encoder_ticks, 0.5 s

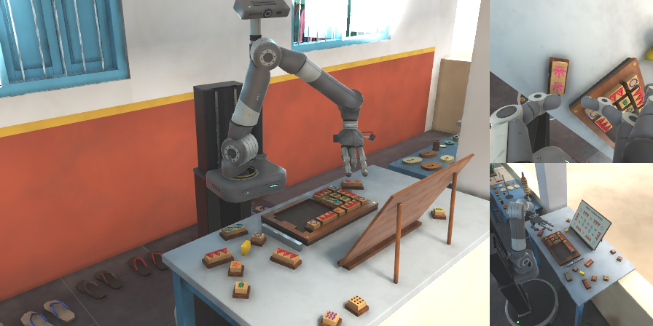R joints -30 11 37 118 -43 68 92, 311 359 957, 20 -13 -97, 83 -50 24, 32, tips 0 -29 158, 30 124 157, 0 27 160, -30 124 157. Torso joints 668. Base. Camera 1534 -841 1652, -80 47 -36, 51 86 -2
1704,2175,2465,3386,1560,2822,3100,32,0,-29,158,30,124,157,0,27,160,-30,124,157,668,0,0,2048

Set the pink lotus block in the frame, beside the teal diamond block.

1635,2236,2424,3353,1538,2821,3211,32,0,-29,158,30,125,157,0,26,160,-30,124,157,669,0,0,2048
